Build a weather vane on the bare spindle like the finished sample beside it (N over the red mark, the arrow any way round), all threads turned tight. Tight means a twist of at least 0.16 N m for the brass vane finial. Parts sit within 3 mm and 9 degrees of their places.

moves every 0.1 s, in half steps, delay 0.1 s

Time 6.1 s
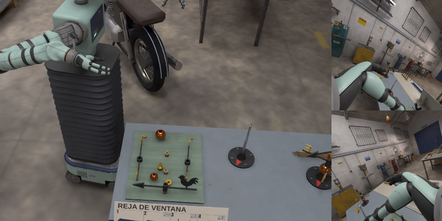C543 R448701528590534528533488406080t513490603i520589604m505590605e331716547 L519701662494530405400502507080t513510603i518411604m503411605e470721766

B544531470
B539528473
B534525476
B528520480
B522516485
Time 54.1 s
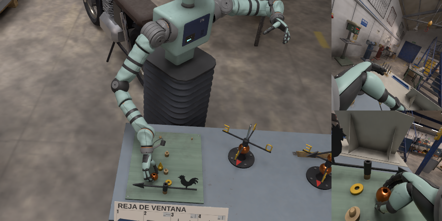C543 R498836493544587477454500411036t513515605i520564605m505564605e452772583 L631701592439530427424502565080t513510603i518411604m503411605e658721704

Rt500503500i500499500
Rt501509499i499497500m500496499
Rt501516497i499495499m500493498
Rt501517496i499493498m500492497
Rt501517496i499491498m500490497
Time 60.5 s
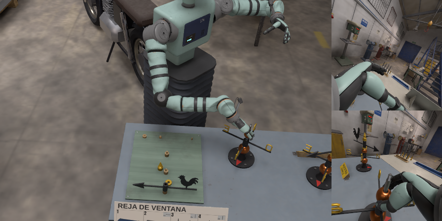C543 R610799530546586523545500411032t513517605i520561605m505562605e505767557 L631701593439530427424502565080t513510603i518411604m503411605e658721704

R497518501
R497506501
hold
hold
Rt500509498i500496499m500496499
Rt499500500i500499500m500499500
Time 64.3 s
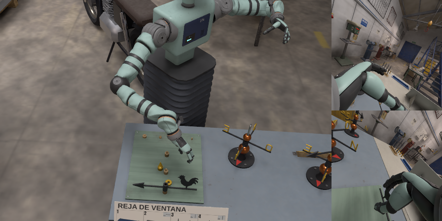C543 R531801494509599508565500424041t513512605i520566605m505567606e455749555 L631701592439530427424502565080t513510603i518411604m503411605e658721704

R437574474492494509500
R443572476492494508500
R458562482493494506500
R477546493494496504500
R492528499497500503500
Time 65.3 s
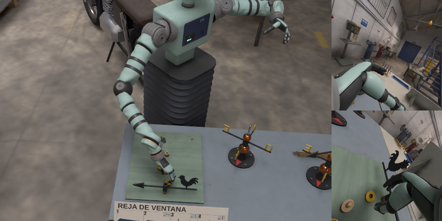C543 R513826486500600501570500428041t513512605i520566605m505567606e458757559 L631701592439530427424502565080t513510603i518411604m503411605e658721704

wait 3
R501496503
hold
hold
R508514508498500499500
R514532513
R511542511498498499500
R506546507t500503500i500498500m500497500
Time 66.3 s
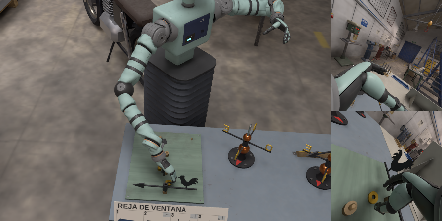C543 R515830487500600500570500428041t513512605i520566605m505567606e460759559 L631701592439530427424502565080t513510603i518411604m503411605e658721704

R502536505t500504499m500498499
R501520503t500502500i500498500m500498500
R499508502t500503500i500498500m500498500
Rt499500500i500499500m500499500
hold
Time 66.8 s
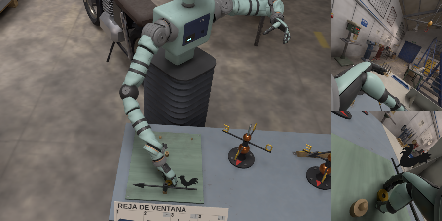C543 R516838487501600500570499429036t513515604i520564605m505564605e465763560 L631701592439530427424502565080t513510603i518411604m503411605e658721704

Rt500504500i500495500m500495500
Rt500504500
Ri500495500m500495500
Rt500505500i500495500m500495500
Ri500495500m500495500
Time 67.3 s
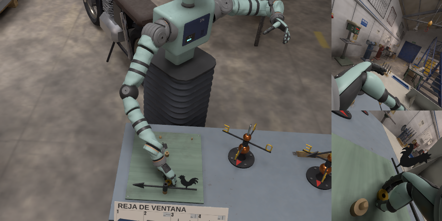C543 R516838488501600500570499429028t513518604i520559605m505559605e465763560 L631701593439530427424502565080t513510603i518411604m503411605e658721704

Rt499500500i500495500m501500500
Rt500504499i500499499m500498499
Rt500508498i499498499m500497498
Rt501510498i499498499m500496498
Ri499497499m500496499
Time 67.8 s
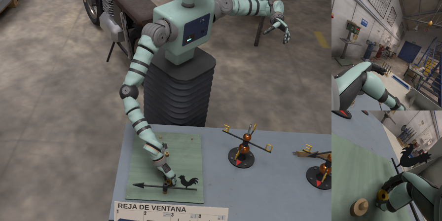C543 R515838488501600500570499429025t513518604i520556605m505557605e465763560 L631701592439530427424502565080t513510603i518411604m503411605e658721704

hold
hold
R499478502
R503454503
R516430509
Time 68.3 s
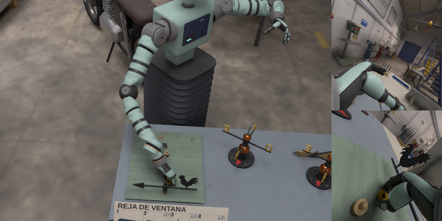C543 R515837488501600500570499429024t513519604i520556605m505557605e464762560 L631701592439530427424502565080t513510603i518411604m503411605e658721704

R531418515500498500500
R553420524500494500500
R573428533500492500500
R581434534500492500500
R581434534500492500500
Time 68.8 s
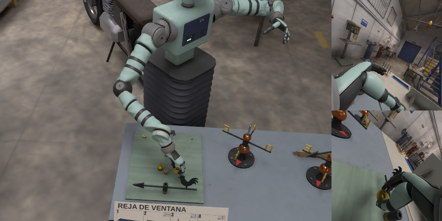C543 R527817492500600499573499431024t513520604i520556605m505557605e459756558 L631701592439530427424502565080t513510603i518411604m503411605e658721704

R580434536501492498500
R578434537503492499500e535500480
R578434535502490501500
R578434535500490500500
R580434536501492498500
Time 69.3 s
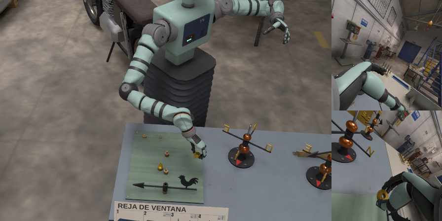C543 R549800502500600499578500437024t513520604i520556605m505557605e467755552 L631701592439530427424502565080t513510603i518411604m503411605e658721704

R578434535501492498500
R578434535500492500500
R578436535500492500500
R580436536500492500500
R578442535500492500500
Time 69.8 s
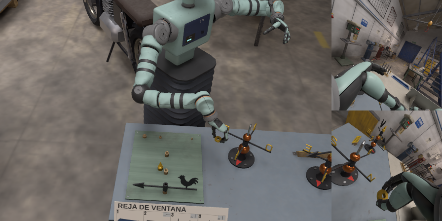C543 R572783511500600499582499443024t513520604i520556605m505557605e482751545 L631701592439530427424502565080t513510603i518411604m503411605e658721704

R569458531501494498500
R562474528501494498500t499508498m500495498
R558486527500494500500
R558494527500496500500
R558498527501496498500
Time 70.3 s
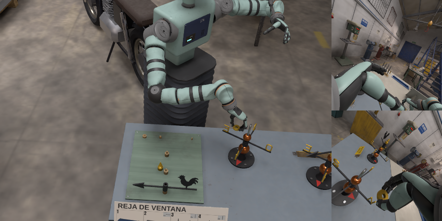C543 R592774519500600500586500448024t513520604i520556605m505557605e501748542 L631701593439530427424502565080t513510603i518411604m503411605e658721704

R554500525
R543500521498498499500
R532500516
R518498510
R504498506
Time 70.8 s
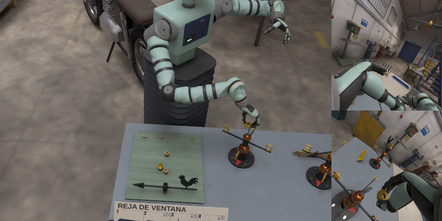C543 R606774525500600500587500450024t513519604i520556605m505557605e514748545 L631701593439530427424502565080t513510603i518411604m503411605e658721704

R499496502
hold
hold
R497498501
hold
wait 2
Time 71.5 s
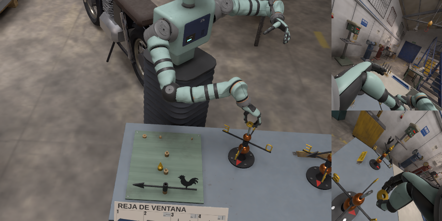C543 R607774526500600499587500450024t513519604i520556605m505557605e515748545 L631701593439530427424502565080t513510603i518411604m503411605e658721704

hold
hold
R496498500
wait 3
R506500516498500499500t501508499i500497500
R514506528496500498500
R514508528496500498500
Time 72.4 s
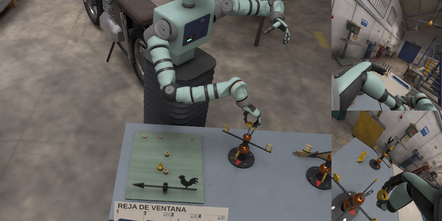C543 R607775527500600499587499450024t513519604i520556605m505557605e515748545 L631701593439530427424502565080t513510603i518411604m503411605e658721704

R510508522
R503508512498500499500
R498510504
R496512500
R497514501
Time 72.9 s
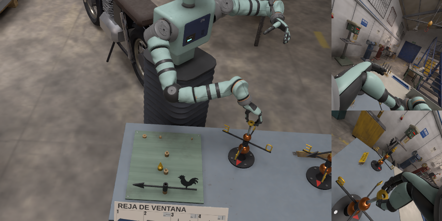C543 R610778531501600497587498450024t513519605i520556606m505557605e516751547 L631701593439530427424502565080t513510603i518411604m503411605e658721704

R497518501
R497522501
R497532501
R497544501
R497548501
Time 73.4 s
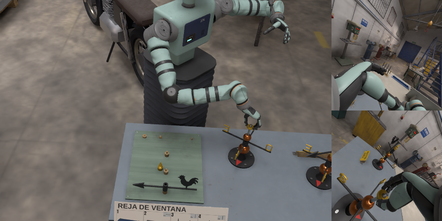C543 R610785531501600497587498450024t513520605i520556606m505557605e516754549 L631701593439530427424502565080t513510603i518411604m503411605e658721704

R497544501
R497530501
R497518501
hold
hold
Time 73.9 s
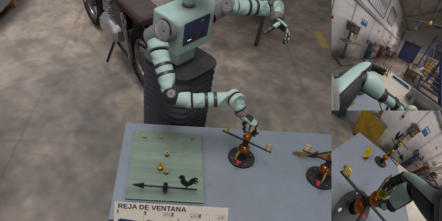C543 R610796531501600497587498450024t513520605i520556606m505557605e515758551 L631701593439530427424502565080t513510603i518411604m503411605e658721704

hold
R497498501t500504499i500498499m500497499
Rt500499500i500499500m500499500
Ri500501500m500501500
Rt500498500i500502500m500502500
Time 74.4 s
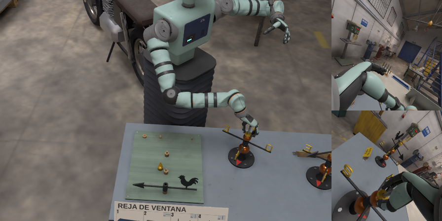C543 R610796531501600497587497450025t513519605i521556605m505558605e515758552 L631701593439530427424502565080t513510603i518411604m503411605e658721704

Rt500498500i500503500m500502500
Rt500497500i500503500m500503500
Ri500504500m500504500
Ri500504500m500503500
hold
hold
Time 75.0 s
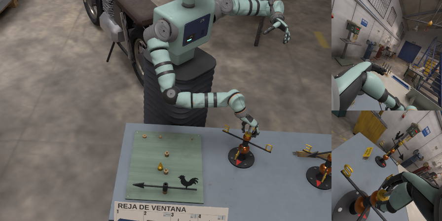C543 R610797531501600497587498450034t513516605i521561606m505563605e515758552 L631701593439530427424502565080t513510603i518411604m503411605e658721704

R497486501t500497500i499504500m500503500
R497466503
R497442503
R497420503i500501500
R489408506500502500500t500502500i500499500m500499500
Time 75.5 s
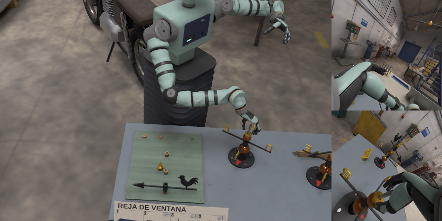C543 R610790531501600497587497450040t513513605i520566606m505566605e515756550 L631701593439530427424502565080t513510603i518411604m503411605e658721704

R472404510503504499500t500510499i500495499m500495499
R453408513504508500500t500503500i500498500m500497500
R436416518505512498500t500504500i500497500m500497500
R422428515506516496500t501513497i500493499m500493498
R409444505509520495500t500499500i500498500m500499500
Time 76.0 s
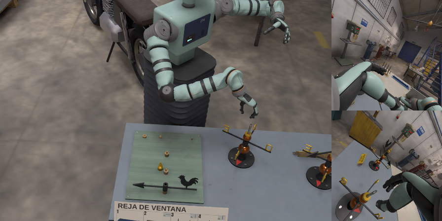C543 R601765534503600498584497445032t513518604i520563605m505562605e510748544 L631701593439530427424502565080t513510603i518411604m503411605e658721704

R403470489509526493500
R402504470509530493500
R405528458510532491500e404520516
R412542452510530491500i500501500m500501500e408528526
R415548449510530491500e414526533
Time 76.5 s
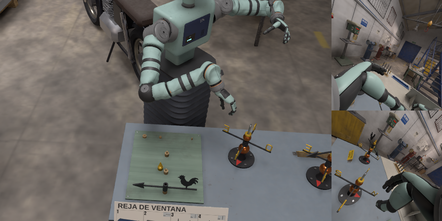C543 R576761530511599504567496426030t513518604i520561605m505561605e486748543 L631701593439530427424502565080t513510603i518411604m503411605e658721704

R417550450508532491500
R419550451507532490500
R416550452507530490500
R416548452507530490500
R419548451507530490500
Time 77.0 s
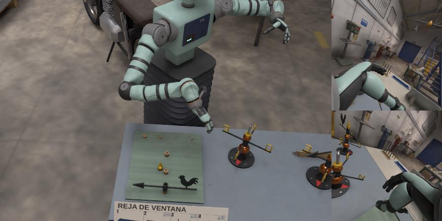C543 R553775516524597508543497410032t513517604i520562605m505562605e463754554 L631701593439530427424502565080t513510603i518411604m503411605e658721704

R420550453505530489500
R420550453502530490500
R418548452500530489500
R418548452498528488500
R420550453498528488500
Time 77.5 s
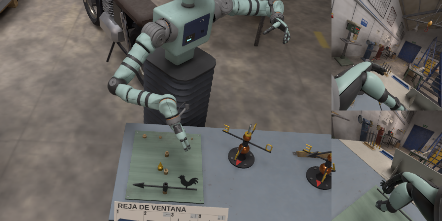C543 R531789501536593504515498401032t513517604i520562605m505562605e450757566 L631701592439530427424502565080t513510603i518411604m503411605e658721704

R420550453501530487500
R420550453501530487500
R422550454498528488500
R428552454498528488500
R435556458498530488500
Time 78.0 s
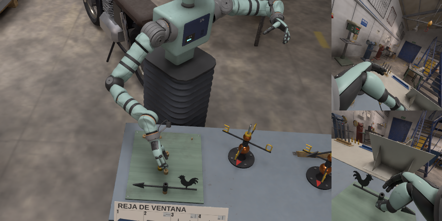C543 R508804487547588493488499401032t513517604i520562605m505562605e447762574 L631701592439530427424502565080t513510603i518411604m503411605e658721704

R458552467499526491500
R485540479499516493500
R502524490499510497500
R505510498
R504500500498502499500
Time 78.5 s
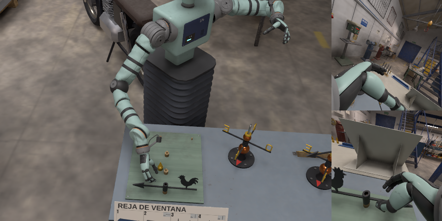C543 R499816479552584484469500405032t513517604i520562605m505562605e453768575 L631701592439530427424502565080t513510603i518411604m503411605e658721704

R502498501
hold
hold
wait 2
R501496503
R503496503
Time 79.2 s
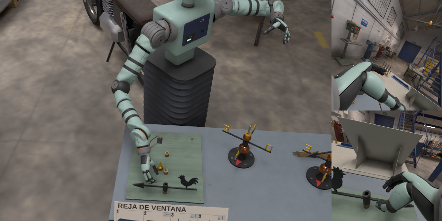C543 R499817479552584483468500405032t513517604i520562605m505562605e454769575 L631701592439530427424502565080t513510603i518411604m503411605e658721704

hold
hold
hold
R512506498
R526516494
R536526491
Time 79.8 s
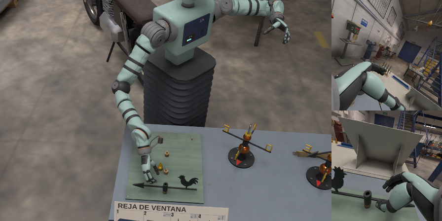C543 R501818478552584483468500405032t513517604i520562605m505562605e455769575 L631701592439530427424502565080t513510603i518411604m503411605e658721704

R541532489
R536532491500500500500
R524528495t500502500i500497500m500497500
R514520497t500505499
R509512499t500502500i500498500m500498500
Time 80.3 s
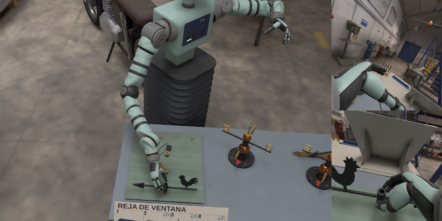C543 R510827476552584483469500405031t513517604i520561605m505561605e465773571 L631701592439530427424502565080t513510603i518411604m503411605e658721704

Rt500506499i500497499m500497499
Rt500499500i501500500m500500501
Rm500501500
Rt500502500i500497500m500501500
Rt500503501i500496500
Ri500495500
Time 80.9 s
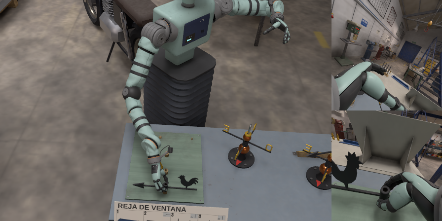C543 R511829475552584483469500405026t513520604i520558605m505559605e467773571 L631701592439530427424502565080t513510603i518411604m503411605e658721704

R499498502t500503500i500501500
Rt500505500
hold
Rt500504500
Rt500504499i499498500m500498500
